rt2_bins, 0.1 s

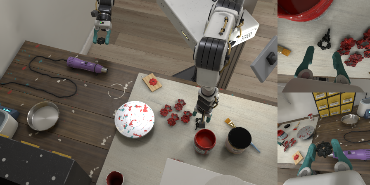R 460 -140 200, 53 76 -37, 82 -58 0, 40. L 203 341 40, 0 0 -100, 57 -82 0, 49. Camera 635 724 1256, -17 -45 -88, -89 45 -6

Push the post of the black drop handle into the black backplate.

0 128 128 128 128 128 128 148 128 128 127 128 128 128 112
